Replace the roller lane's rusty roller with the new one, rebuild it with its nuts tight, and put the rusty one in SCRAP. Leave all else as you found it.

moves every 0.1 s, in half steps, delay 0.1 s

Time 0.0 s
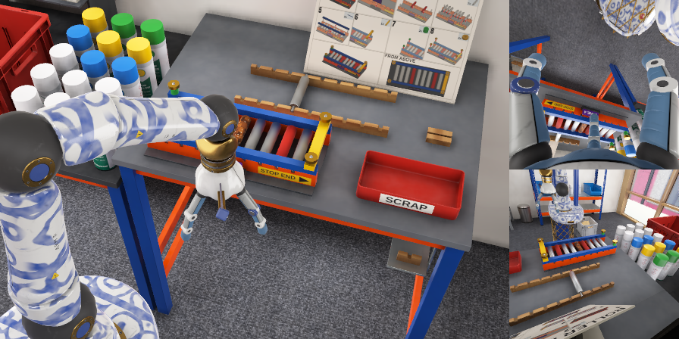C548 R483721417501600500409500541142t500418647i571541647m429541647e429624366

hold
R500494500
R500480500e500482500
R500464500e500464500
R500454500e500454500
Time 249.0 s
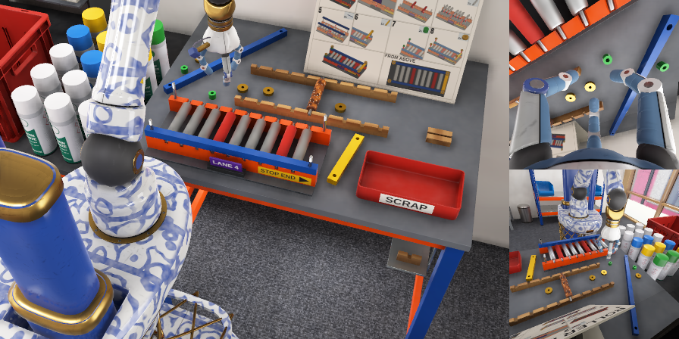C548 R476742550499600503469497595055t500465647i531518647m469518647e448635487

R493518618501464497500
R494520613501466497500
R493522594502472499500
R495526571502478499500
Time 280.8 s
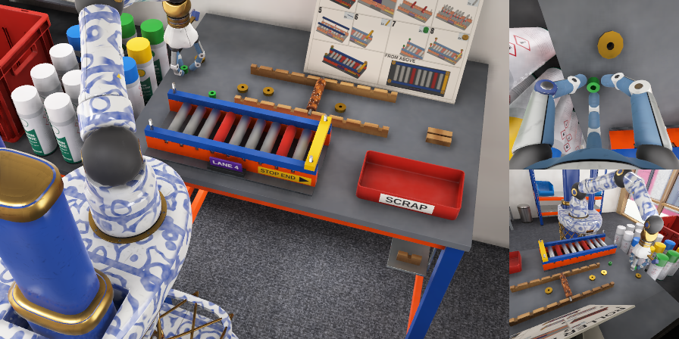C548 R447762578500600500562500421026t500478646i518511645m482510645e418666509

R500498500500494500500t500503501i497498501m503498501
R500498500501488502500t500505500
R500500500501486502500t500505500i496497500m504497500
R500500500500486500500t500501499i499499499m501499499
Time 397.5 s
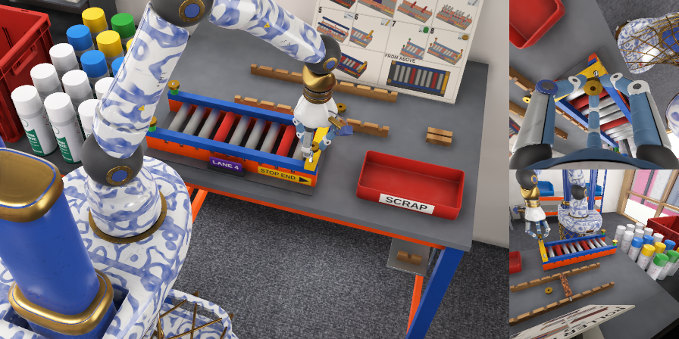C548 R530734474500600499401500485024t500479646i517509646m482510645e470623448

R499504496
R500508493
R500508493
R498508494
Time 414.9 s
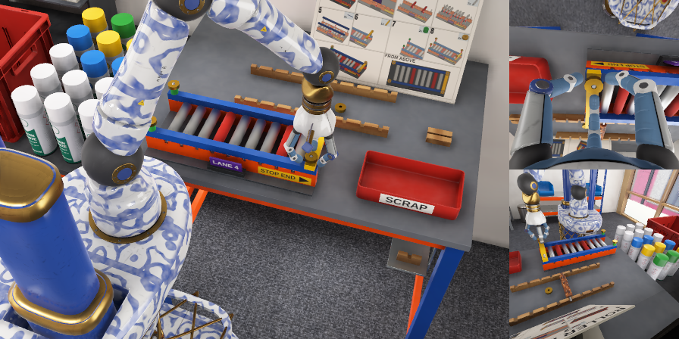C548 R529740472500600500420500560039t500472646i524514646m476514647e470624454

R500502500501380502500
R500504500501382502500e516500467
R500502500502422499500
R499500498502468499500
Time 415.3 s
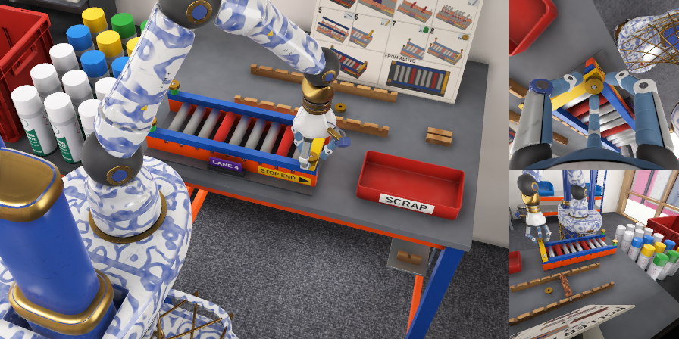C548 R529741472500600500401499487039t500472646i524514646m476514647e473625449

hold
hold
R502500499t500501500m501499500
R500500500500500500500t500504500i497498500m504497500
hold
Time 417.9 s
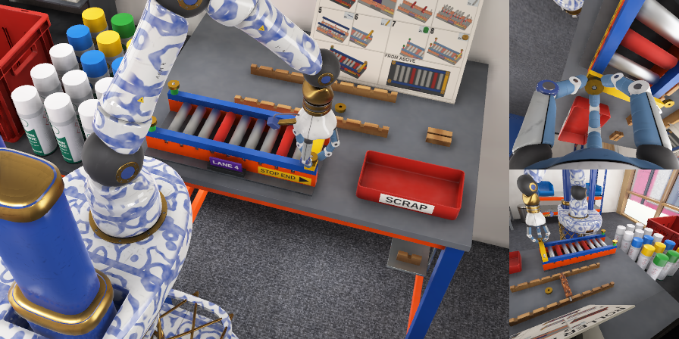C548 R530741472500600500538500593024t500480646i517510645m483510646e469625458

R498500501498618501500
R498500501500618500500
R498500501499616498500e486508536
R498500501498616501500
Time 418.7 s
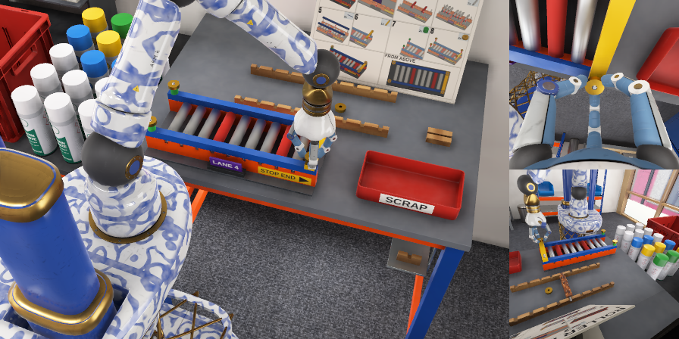C548 R529741472500600500579500439024t500480646i518510645m484511646e464629471

R500500500498618501500
R500500500500616500500e488524542
R500500500500616500500
R500500500497616499500
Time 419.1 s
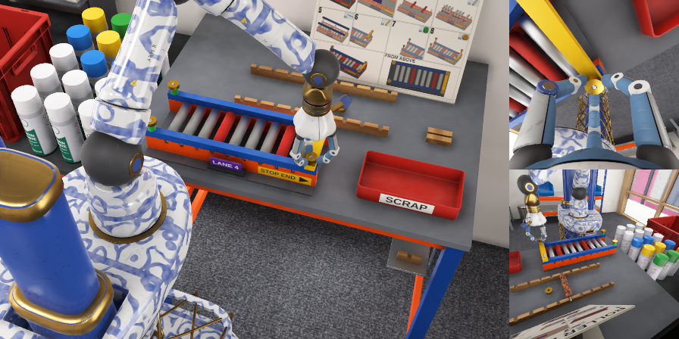C548 R529741472500600500505500400024t500480646i518510645m484510646e462633479

R500500500498616501500
R500500500500616500500
R500500500500616500500
R499500498498616501500e489544548
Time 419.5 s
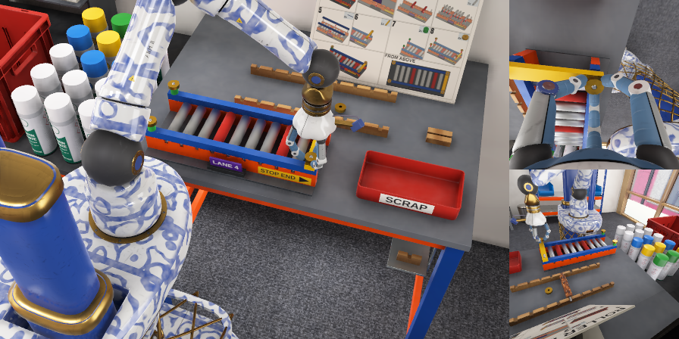C548 R529741472500600501427500431024t500480646i518510645m484510646e459639487

R499500498498616501500
R500500500498616501500
R499500498498614501500i489497495m511494494e494552541
R499500498498580501500e494554538
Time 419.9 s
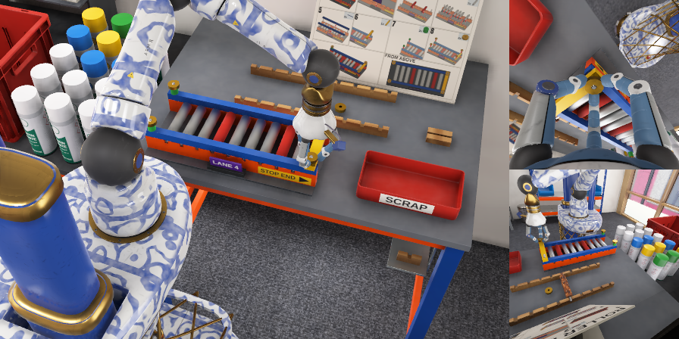C548 R529741472500600501400500509024t500480646i517510645m483509646e457648496

R499500498498536501500
hold
R499500498500500500500
Rt500508497i491496496m511495495
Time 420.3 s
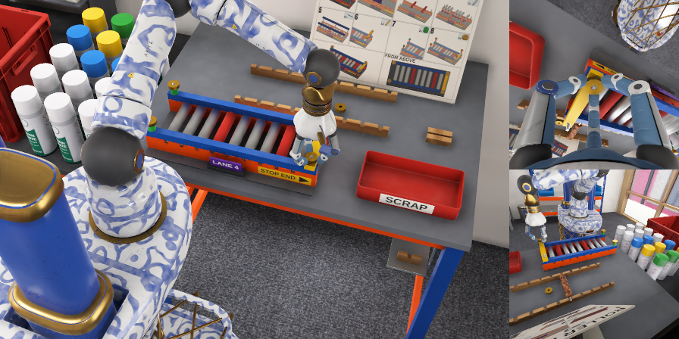C548 R529741472500600500406500535024t500480646i517510645m483510646e457655500

R499500498500492500500t500504499i496498498m505498498
R500500500500484500500t500499500i500501500m499500500
R500500500500470500500t500499500i501501500m499500500
R500500500500454500500t500498500i502500500m499501500
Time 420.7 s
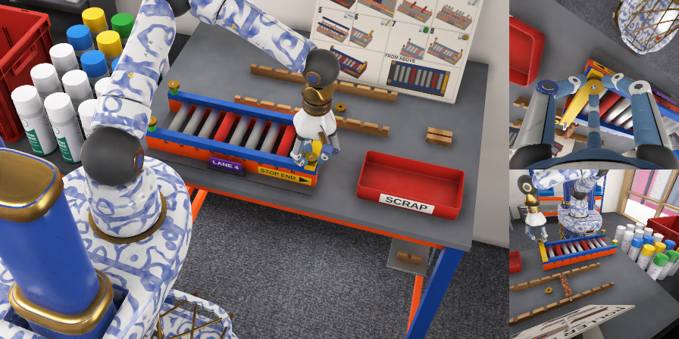C548 R529741472500600500405500530025t500479646i517511645m482510646e457654500

R500498500500428500500t500498500i502500500m499501500e503480486
R502496499500404500500t500496500i503501500m497502500
R500496500502390499500t500496500i505502500m495503500
R500496500502386499500t500496500i505502501m496503500
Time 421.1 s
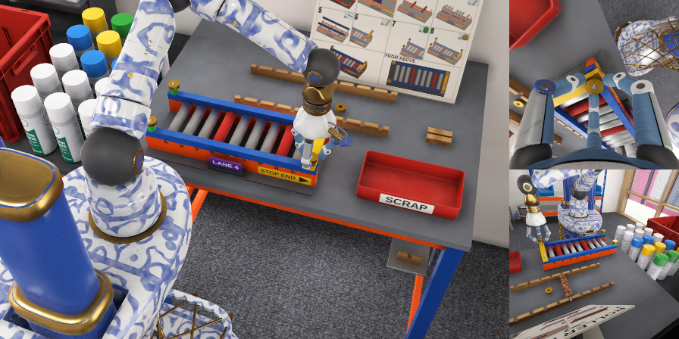C548 R529741472500600500402500480031t500476646i520512646m480511647e457650497

R500496500500384500500i503501501e504466471
R500498500500386500500
R500500500502386499500
R499498498502386499500
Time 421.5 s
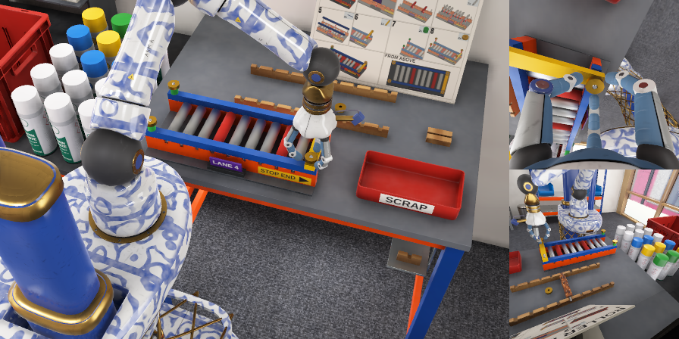C548 R529741472500600500459500409039t500472646i524514646m476514647e458642490

R500498500500384500500
R500500500500386500500
R500500500501386502500e510478464
R500498500503386501500
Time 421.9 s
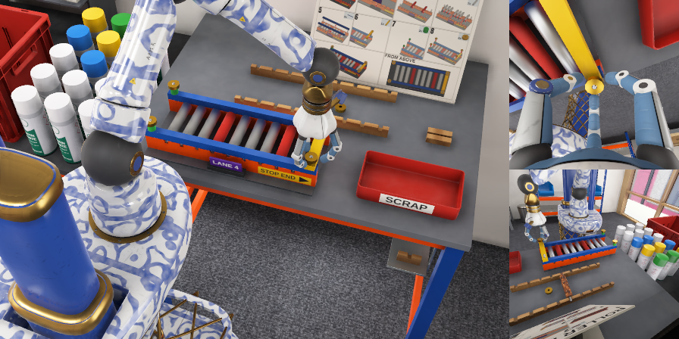C548 R529741472500600500542500409039t500472646i524514646m476514647e461635481

R500498500502386499500
R499498498500386500500
R500500500500386500500
R500500500501386502500
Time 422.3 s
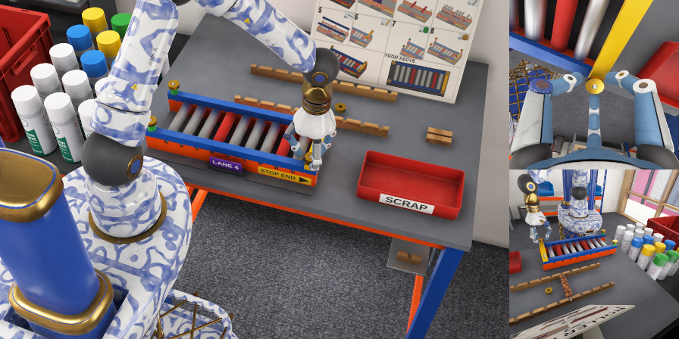C548 R529740472500600500596500472040t500472646i524514646m476514647e463630473

R500498500501386502500e510488472
R500498500502386499500
R500500500502386499500
R499500498501386502500
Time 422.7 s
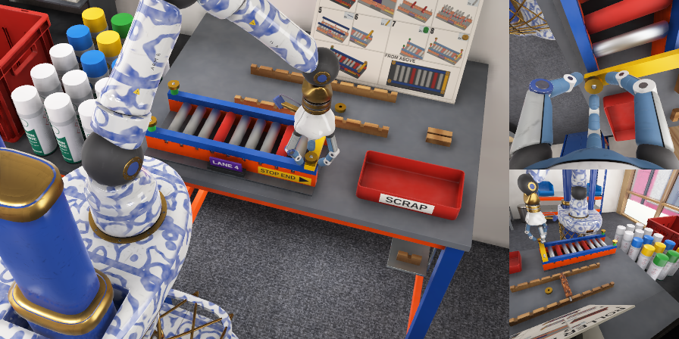C548 R529740472500600500590500544040t500472646i524514646m476514647e465627466

R502498499501386502500
R500498500500386500500
R500500500500386500500
R500500500500386500500
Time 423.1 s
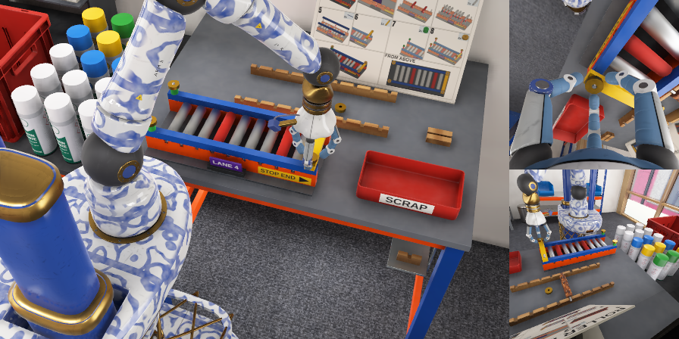C548 R529740472500600500527500596040t500472646i524514646m476514647e468626460

R500500500503386501500
R500500500503386501500
R500500500500386500500e508498483
R500500500500386500500
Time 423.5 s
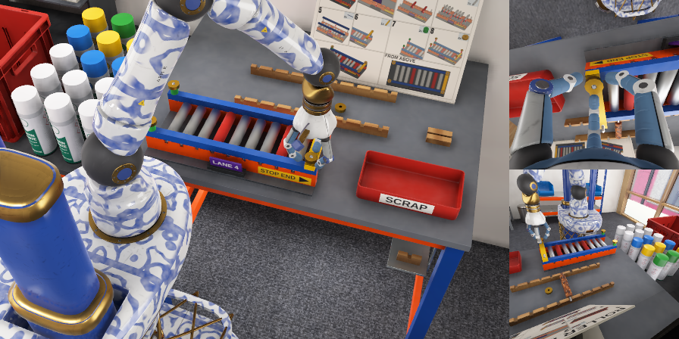C548 R529740472500600500445500584040t500472646i524514646m476514647e470625454

R498502501500386500500
R500504500503388501500
R500502500503420501500
R500500500500464500500
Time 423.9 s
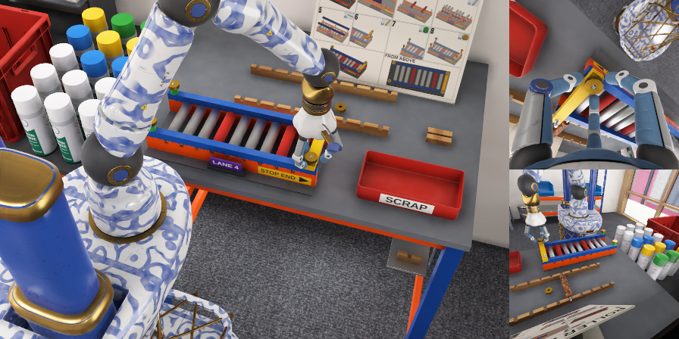C548 R529741472500600500400500508040t500472646i524514646m476514647e472625450

R500500500500492500500
R500500500
hold
Rt500501500i499500500m501499500
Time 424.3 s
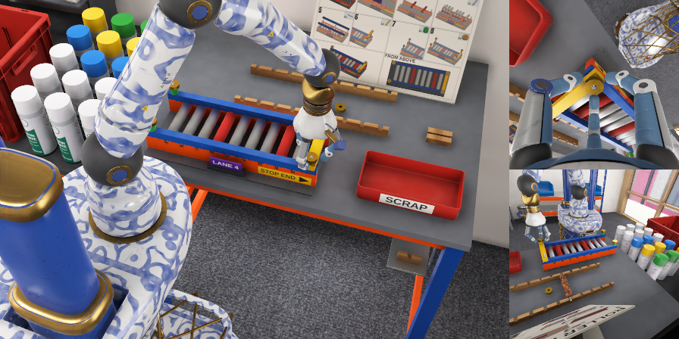C548 R529741472500600500400500500040t500472646i524514646m476514647e473625449

Rt500505500i496498500m504497500
hold
Rt500504500i496498500m504498500
Rt500504500i496498500m505498500
Rt500504500i496498500
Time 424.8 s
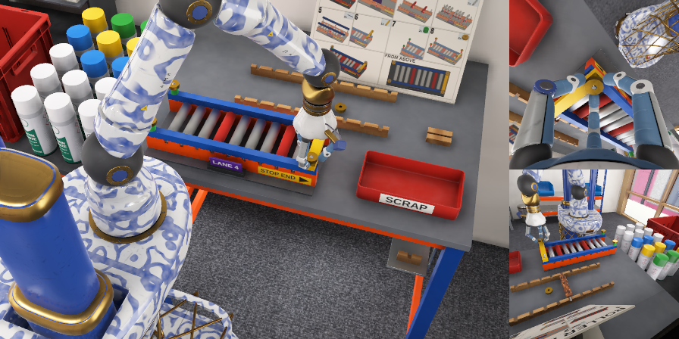C548 R529741472500600500400500500031t500477646i521512646m480511647e473625449

Rt500503499i495497498m505497498
Rt500509496i488493494m512493494
Rt500514493i481489489m519489489
R500500500500534500500t500515493i481489489m519489489
R500498500499580498500
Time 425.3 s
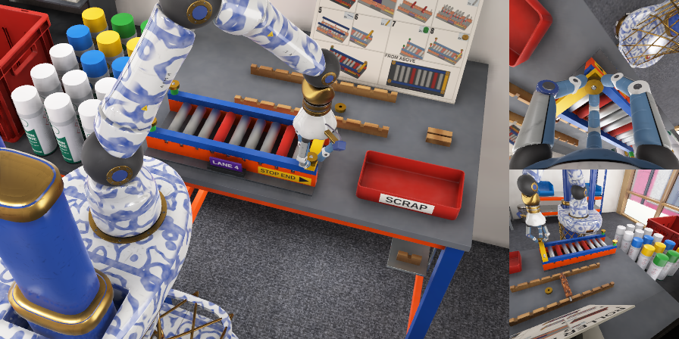C548 R529741472500600500400500500024t500480646i518510646m483510646e473625449

R500498500497608499500
R500498500498616501500m517488489
R500498500500618500500e489502529
R499500498500616500500
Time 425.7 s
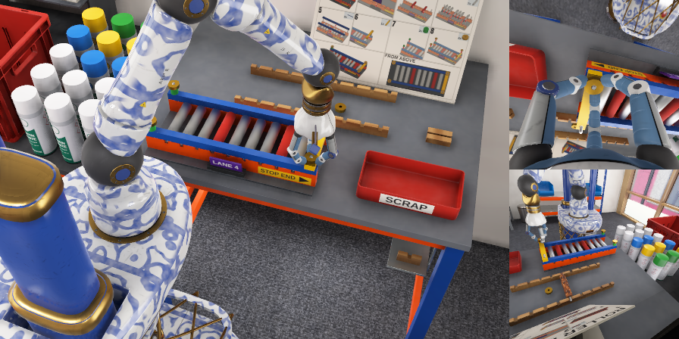C548 R529741472500600500417500556023t500480646i517510646m484510646e471625453

R499500498498616501500
R499498498498616501500
R499498498497616499500
R499500498499616498500
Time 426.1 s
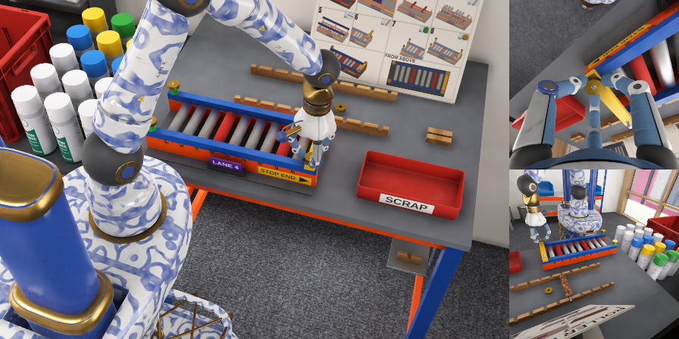C548 R529741472500600500500500600023t500481646i517510646m484510646e469626459

R499500498500616500500
R499498498500616500500
R500498500498616501500e487512538
R498500501498616501500m516487490
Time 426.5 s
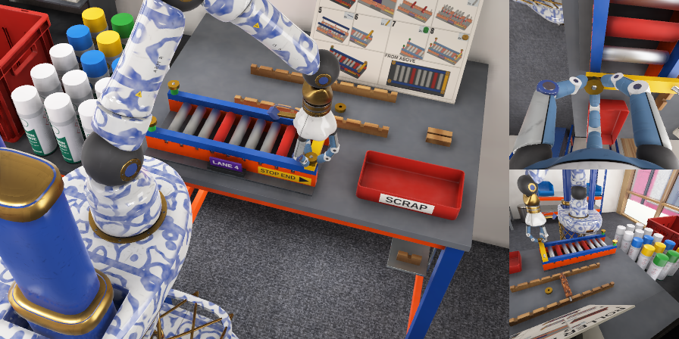C548 R530741472500600500568500573023t500481646i517510646m484510646e467627464

R498500501498616501500
R498500501500616500500
R498500501499616498500
R498500501497618499500
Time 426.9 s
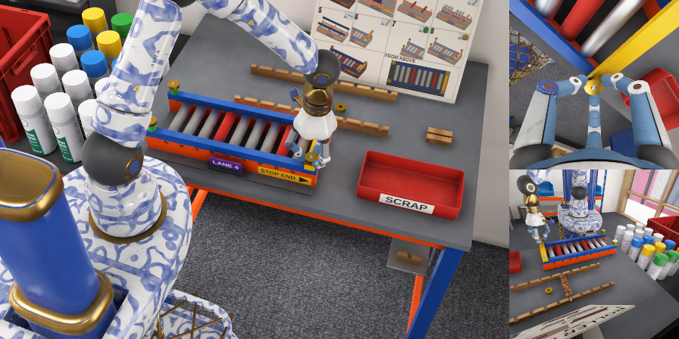C548 R530741472500600500599500486023t500480646i517510646m484510646e464630472

R498500501498616501500e488524542
R498500501500616500500
R498500501500618500500
R498500501500618500500
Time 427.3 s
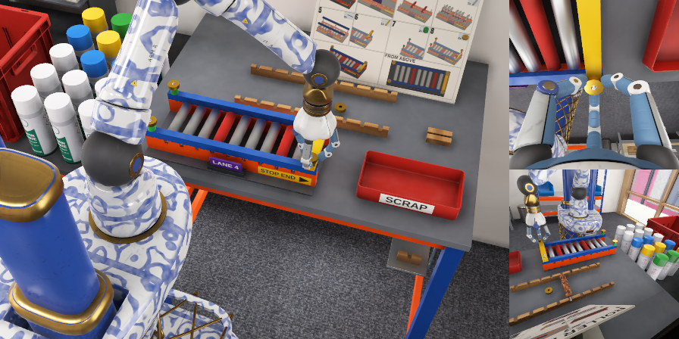C548 R529741472500600500554500416023t500481646i517510646m484510646e462634480

R499500503498614501500
R499500503498616501500e489536544
R501500502498616501500
R501500502497616499500
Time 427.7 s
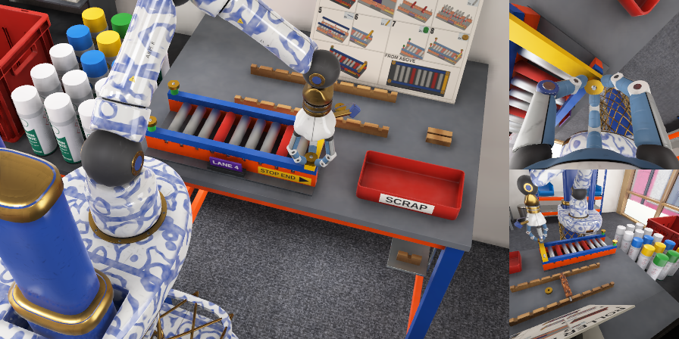C548 R529741472500600500471500404023t500481646i517510646m484510646e459640488

R501500502497616499500m516486490
R501500502500616500500
R501500502500608500500e497538531
R500500500500596500500i481491490m514484490
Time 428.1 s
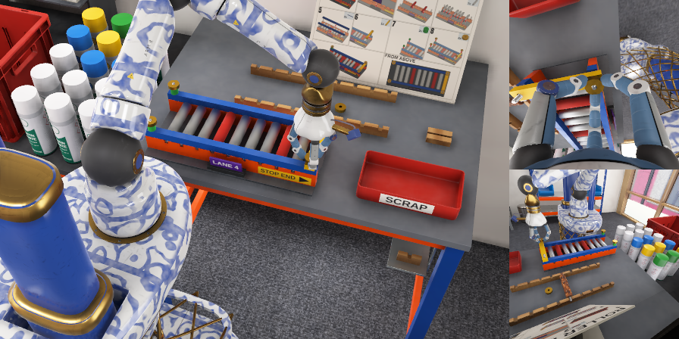C548 R529741472500600500414500449023t500481646i518509646m485511646e458648495

R500500500498580501500t500514493i480493490m512483490
R502500499498564501500i478495490m510482490
R502500499500542500500
R502500499500518500500i478497490m509480490
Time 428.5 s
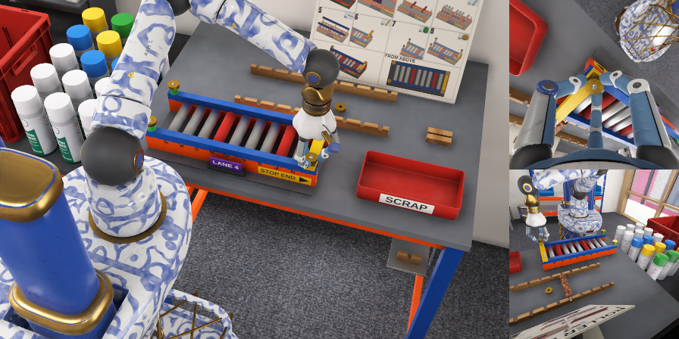C548 R529741472500600500402500518023t500480646i519506646m487513645e457654500

R502500499500506500500m508478491
hold
Rt500513494i481494491m509481491
R502500499500498500500t500506498i491498497m505493497
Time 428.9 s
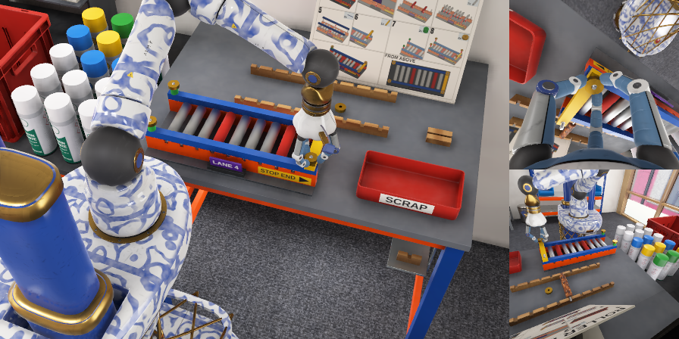C548 R529741472500600500403500525023t500480646i519507646m487513645e457654500

R502500499500492500500t500499500i500499500m500500499
R502500499500488500500i501500500m499500500
R502500499500486500500t500498500i501501500m498500500
R500500500500490500500t500498500i502501500m498500500
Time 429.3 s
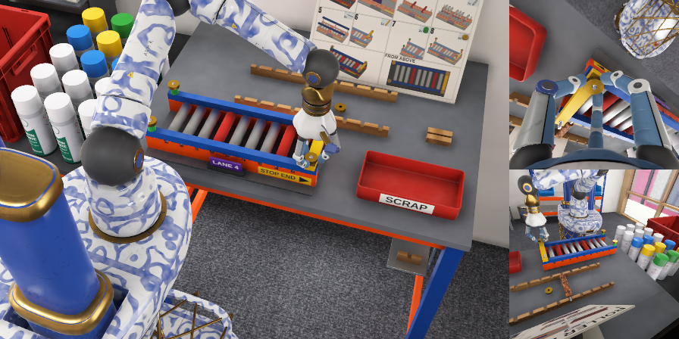C548 R529741472500600500402500520026t500479646i520508646m487515645e457653500

Rt500496500i503501500m496501500
Rt500496500i504504500m492500500
Rt500496500i502504500m492499501
hold
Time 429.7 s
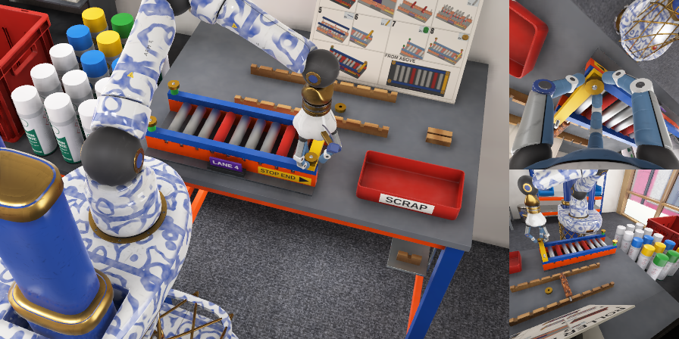C548 R529741472500600500401500516033t500475646i523510646m482516646e457653499

R499484498i500502500
R500464500m498500500e492490496
R502456506500494500500e491488494
R506462515501484502500e494488494
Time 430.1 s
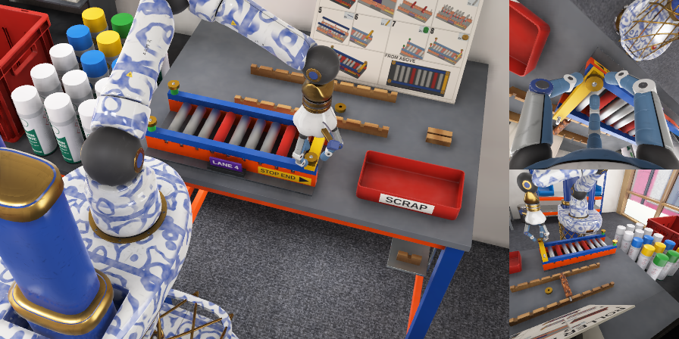C548 R529738472500600500401500516039t500473646i524513646m477514646e456652499

R512474528501458502500
R519484545500430500500
R524492556500412500500
R524496561500404500500
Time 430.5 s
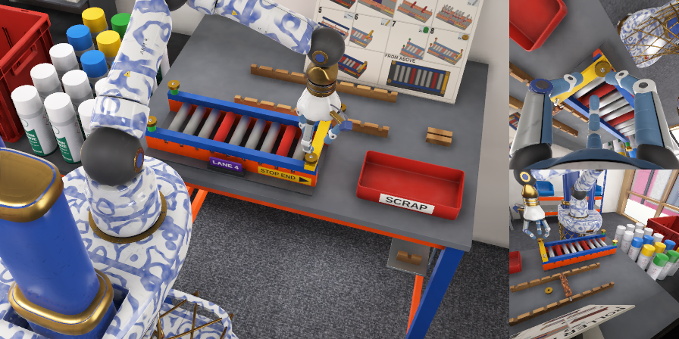C548 R532732478500600500401500486039t500473646i524514646m476515646e455649497

R524500561502404499500
R524502564502404499500e516500492
R524504564503402501500e520504494
R524506561503402501500e523506494
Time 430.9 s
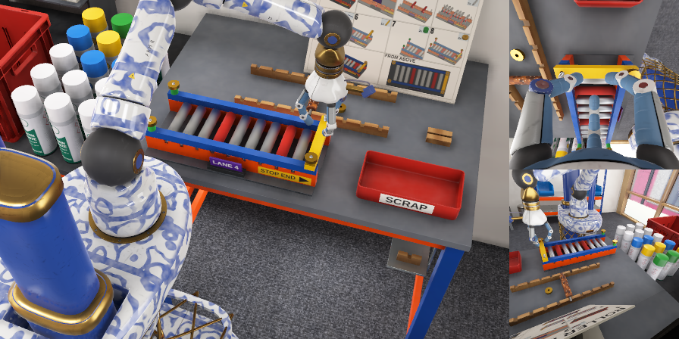C548 R537732492500600499434499425040t500473646i524514646m476515646e458647495

R525506563503402501500e525508495
R524508564502402499500e525510495
R524510561503404498500e528514495
R523510559504406499500
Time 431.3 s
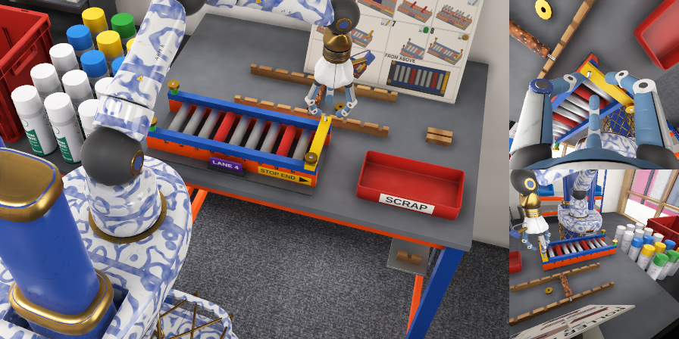C548 R542733505500600499501499400040t500473646i524514646m476515646e464650494

R523512559503404501500
R524514561503402501500
R523520559502404499500
R523522559502404499500
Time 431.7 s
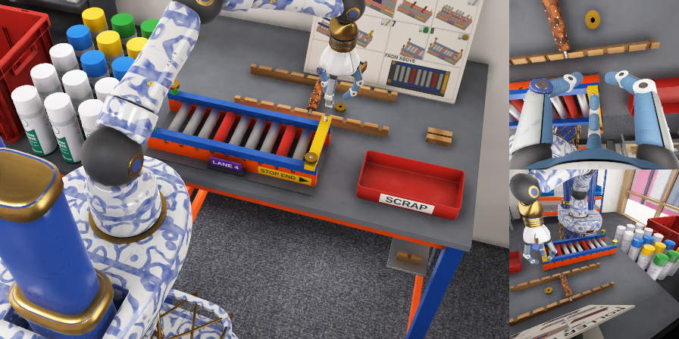C548 R546736518499600499566500425040t500472646i524514646m476515646e472655493

R521528556503404501500
R522534550503404501500
R519540545503408501500
R514544539503414501500
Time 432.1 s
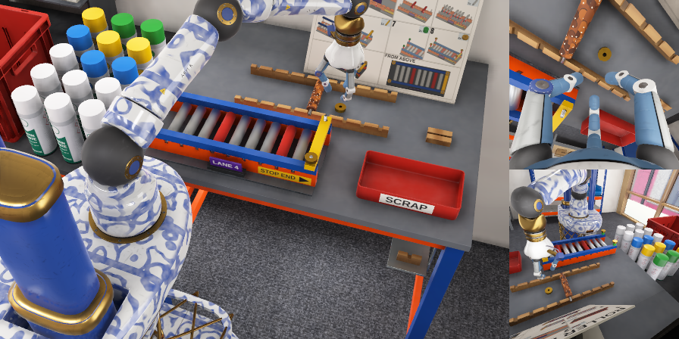C548 R551741530500600499599500487040t500472646i524514646m476515646e480665493

R512546528502434499500
R510546518502456499500
R504538509503478501500
R501526504503492501500
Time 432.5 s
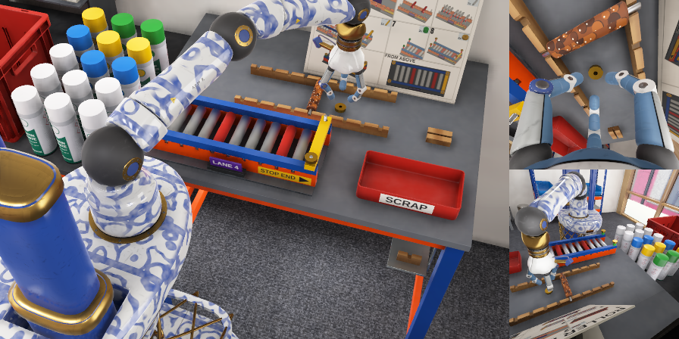C548 R553751537500600499593500536040t500472646i524514646m476515646e486676493

R501514502
hold
hold
hold
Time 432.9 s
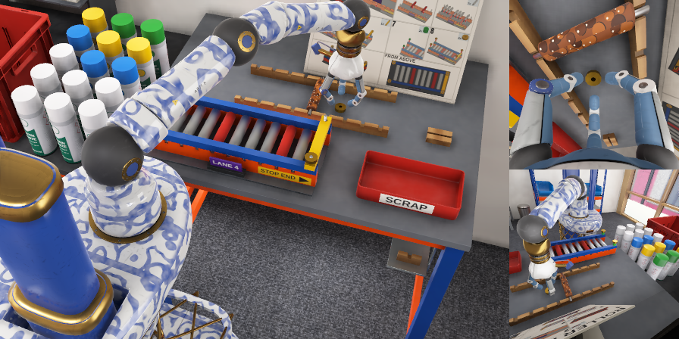C548 R554755537500600500592500539040t500472646i524514646m476515646e487678493

hold
R502514499
R501528497
R501528497e496514508
R499522498
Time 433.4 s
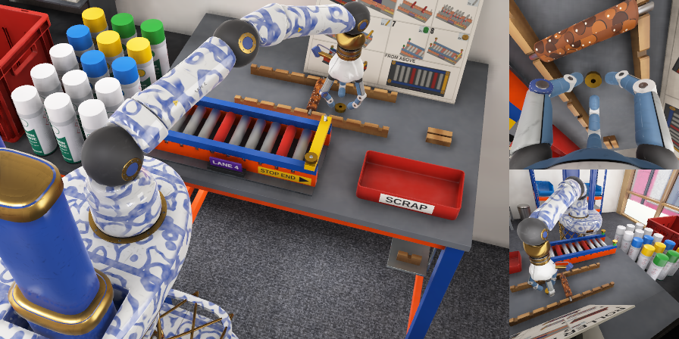C548 R554758537500600500592500539040t500472646i524514646m476515646e488679493

R500518500
R500514500
R500508500
R500502500
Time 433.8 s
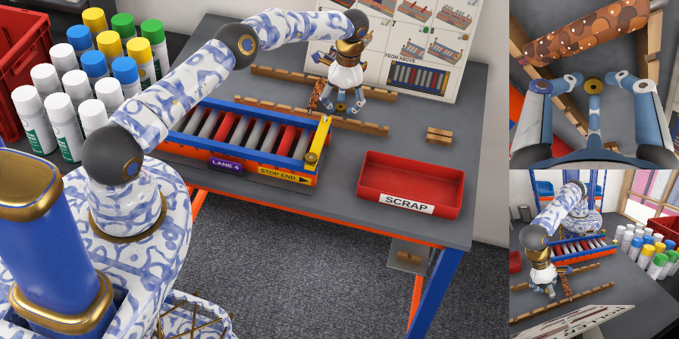C548 R554762537500600500592500539040t500472646i524514646m476515646e487682494

hold
hold
R500500500500494500500t500502500i498499500m502499500
R500500500500488500500t500504500i496498500m506496500
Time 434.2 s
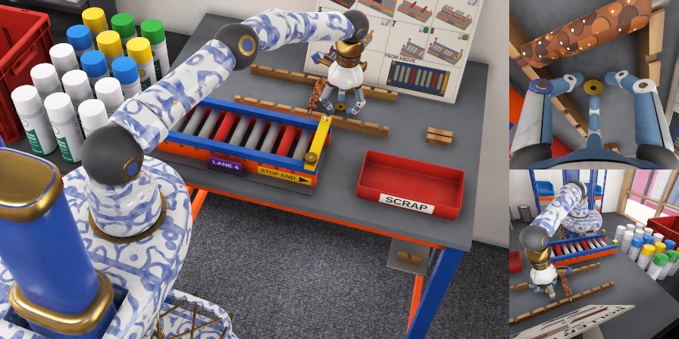C548 R554762537500600500592500539039t500473646i524514646m476514646e487682494

R500498500500486500500m503498500
R500498500500486500500t500504500i496498500m504498500
R500500500500486500500t500504500i496498500m504498500
R500500500500486500500t500504500i496498500
